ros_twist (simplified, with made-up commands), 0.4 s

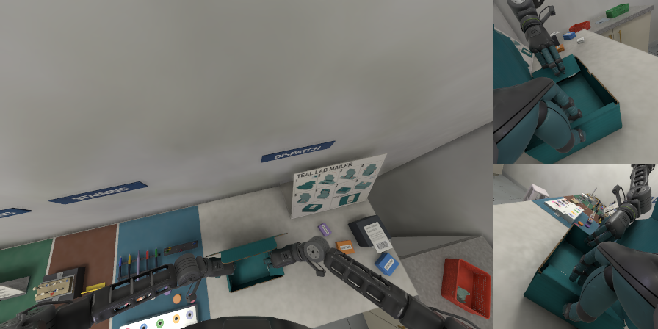R 141 -125 59, -4 15 -99, -26 95 15, 37, tips 15 20 124, 24 71 125, 6 74 125, -10 41 66. L 96 80 57, -21 -10 -97, -22 97 -5, 3, tips 16 -33 123, 23 -52 125, 7 -51 124, -10 -43 55. Base. Head 0 66. Camera 220 0 906, 41 0 -91, 0 -100 0

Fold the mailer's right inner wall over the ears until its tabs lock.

right_twist: {linear: {x: -0.001, y: -0.030, z: -0.016}, angular: {x: -0.23, y: -0.07, z: 0.00}}
right_gripper: {position: 0.014}
right_thumb: {thumb_x: -0.001, thumb_y: 0.004, thumb_z: 0.001}
right_index: {index_x: 0.001, index_y: -0.009, index_z: -0.002}
right_middle: {middle_x: 0.000, middle_y: -0.006, middle_z: -0.002}
right_ring: {ring_x: 0.000, ring_y: 0.000, ring_z: -0.005}
left_twist: {linear: {x: 0.000, y: 0.000, z: 0.000}, angular: {x: 0.00, y: 0.00, z: 0.00}}
left_gripper: {position: 0.000}
left_thumb: {thumb_x: 0.000, thumb_y: 0.000, thumb_z: 0.000}
left_index: {index_x: 0.000, index_y: 0.000, index_z: 0.000}
left_middle: {middle_x: 0.000, middle_y: 0.000, middle_z: 0.000}
left_ring: {ring_x: 0.000, ring_y: 0.000, ring_z: 0.000}
cmd_vel: {linear: {x: 0.000, y: 0.000}, angular: {z: 0.000}}
head: {pan: 0.00, tilt: 0.00}
